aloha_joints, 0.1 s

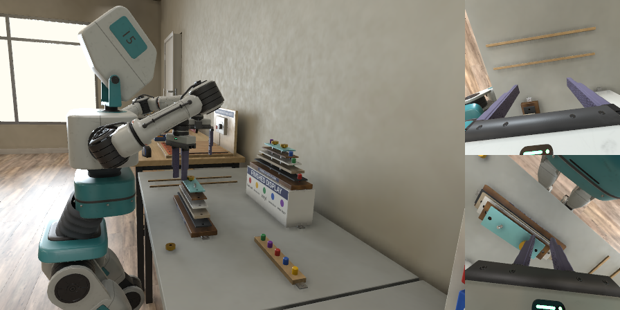R joints 120 11 -101 110 -62 77 -112, 317 8 141, -1 -1 -100, -41 91 0, 40. L joints 114 50 -99 96 -74 98 -50, 469 269 179, 0 0 -100, 100 -9 0, 128. Torso joints 302. Base. Camera -3 -1174 477, 41 89 -20, 91 -41 4
[1.988, 0.875, -1.728, 1.670, -1.293, 1.706, -0.869, 1.00, 2.099, 0.201, -1.756, 1.925, -1.086, 1.350, -1.952, 0.31, 0.302, 0.000, 0.000, 0.000]

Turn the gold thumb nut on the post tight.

[1.988, 0.874, -1.728, 1.670, -1.293, 1.706, -0.868, 1.00, 2.079, 0.176, -1.760, 1.853, -1.105, 1.362, -1.994, 0.31, 0.303, 0.000, 0.000, 0.000]
